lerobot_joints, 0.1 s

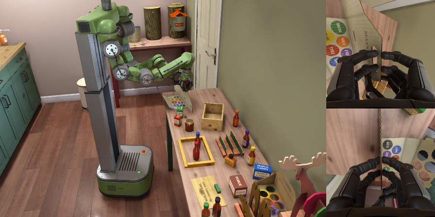R joints -21 13 41 59 130 148 -58, 525 16 955, -6 16 -98, -93 -38 -1, 0, tips 18 -4 145, 18 8 145, -18 7 146, -18 -5 146. L joints -35 -23 44 99 109 109 11, 502 84 989, 66 25 -71, 66 26 71, 4, tips 18 8 126, 18 -12 133, -18 -13 133, -18 8 126. Torso joints 760. Base. Camera 567 -1768 1879, -10 85 -52, 99 9 -4
{"right_j1.pos": -20.6, "right_j2.pos": 13.3, "right_j3.pos": 41.2, "right_j4.pos": 59.1, "right_j5.pos": 130.3, "right_j6.pos": 148.5, "right_j7.pos": -57.8, "right_grip.pos": 0, "right_thumb_x.pos": 17.9, "right_thumb_y.pos": -4.4, "right_thumb_z.pos": 145.1, "right_index_x.pos": 18.4, "right_index_y.pos": 7.6, "right_index_z.pos": 145.1, "right_middle_x.pos": -18.4, "right_middle_y.pos": 7.4, "right_middle_z.pos": 146.1, "right_ring_x.pos": -18.4, "right_ring_y.pos": -4.6, "right_ring_z.pos": 145.5, "left_j1.pos": -34.7, "left_j2.pos": -23.4, "left_j3.pos": 44.3, "left_j4.pos": 98.7, "left_j5.pos": 109.0, "left_j6.pos": 109.5, "left_j7.pos": 10.8, "left_grip.pos": 3, "left_thumb_x.pos": 18.4, "left_thumb_y.pos": 7.7, "left_thumb_z.pos": 125.5, "left_index_x.pos": 18.4, "left_index_y.pos": -12.5, "left_index_z.pos": 133.2, "left_middle_x.pos": -18.4, "left_middle_y.pos": -12.5, "left_middle_z.pos": 133.3, "left_ring_x.pos": -18.4, "left_ring_y.pos": 8.3, "left_ring_z.pos": 126.3, "t1.pos": 760.5, "forward.pos": 0.0, "left.pos": 0.0, "turn_left.pos": 0.0}

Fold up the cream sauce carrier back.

{"right_j1.pos": -20.6, "right_j2.pos": 13.4, "right_j3.pos": 40.0, "right_j4.pos": 59.3, "right_j5.pos": 131.0, "right_j6.pos": 147.4, "right_j7.pos": -57.0, "right_grip.pos": 0, "right_thumb_x.pos": 18.4, "right_thumb_y.pos": 22.3, "right_thumb_z.pos": 127.0, "right_index_x.pos": 18.4, "right_index_y.pos": -29.8, "right_index_z.pos": 117.4, "right_middle_x.pos": -18.4, "right_middle_y.pos": -33.0, "right_middle_z.pos": 116.3, "right_ring_x.pos": -18.4, "right_ring_y.pos": 33.0, "right_ring_z.pos": 116.2, "left_j1.pos": -34.5, "left_j2.pos": -23.3, "left_j3.pos": 44.3, "left_j4.pos": 98.6, "left_j5.pos": 109.3, "left_j6.pos": 109.5, "left_j7.pos": 10.6, "left_grip.pos": 4, "left_thumb_x.pos": 18.4, "left_thumb_y.pos": 8.6, "left_thumb_z.pos": 125.5, "left_index_x.pos": 18.4, "left_index_y.pos": -13.5, "left_index_z.pos": 133.2, "left_middle_x.pos": -18.4, "left_middle_y.pos": -13.6, "left_middle_z.pos": 133.3, "left_ring_x.pos": -18.4, "left_ring_y.pos": 9.2, "left_ring_z.pos": 126.3, "t1.pos": 760.0, "forward.pos": 0.0, "left.pos": 0.0, "turn_left.pos": 0.0}
